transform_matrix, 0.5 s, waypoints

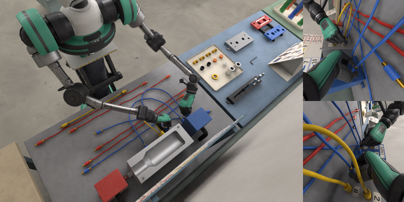R 594 124 52, 64 0 -77, -1 100 -1, 4, tips 14 34 124, 16 61 125, 6 45 63, -10 43 55, -22 42 51. L 596 296 52, 63 3 -78, -4 100 0, 4, tips 15 -33 124, 16 -60 125, 7 -45 63, -10 -43 56, -22 -42 51. Base. Camera 752 -238 1068, -31 35 -89, 60 79 10
right matrix: -0.772 -0.009 0.636 0.594 -0.011 1.000 0.002 0.124 -0.636 -0.005 -0.772 0.052; gripper: 0.004; thumb: 0.014 0.034 0.124; index: 0.016 0.061 0.125; middle: 0.006 0.045 0.063; ring: -0.010 0.043 0.055; little: -0.022 0.042 0.051
left matrix: -0.775 -0.043 0.631 0.596 -0.032 0.999 0.029 0.296 -0.631 0.002 -0.775 0.052; gripper: 0.004; thumb: 0.015 -0.033 0.124; index: 0.016 -0.060 0.125; middle: 0.007 -0.045 0.063; ring: -0.010 -0.043 0.056; little: -0.022 -0.042 0.051
base: 0.000 0.000 0.000

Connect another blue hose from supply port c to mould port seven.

right matrix: -0.763 -0.004 0.646 0.606 -0.006 1.000 -0.002 0.120 -0.646 -0.005 -0.763 0.054; gripper: 0.000; thumb: 0.019 0.069 0.107; index: 0.023 0.027 0.108; ring: -0.010 0.043 0.056; little: -0.021 0.041 0.051
left matrix: -0.773 -0.045 0.633 0.606 -0.033 0.999 0.030 0.296 -0.633 0.003 -0.774 0.054; gripper: 0.000; thumb: 0.020 -0.067 0.108; index: 0.022 -0.028 0.108; ring: -0.010 -0.041 0.057; little: -0.021 -0.041 0.051
base: 0.001 0.000 -0.001
